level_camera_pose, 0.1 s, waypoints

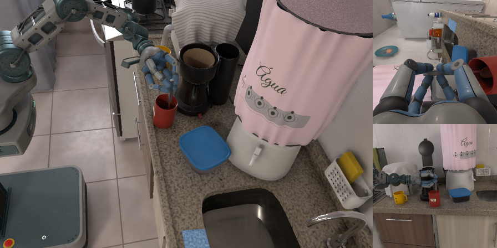R 17 705 743, 51 10 -85, 57 70 43, 17, tips 0 -18 156, 18 0 156, 0 18 156, -18 0 156. Camera 1803, 7 77 64, 100 -10 0
R504676436551510415557570543017t500500500i500500500m500500500r500500500

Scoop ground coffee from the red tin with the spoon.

R503681437551500414561571536002t499521489i466501476m496462471r541501465
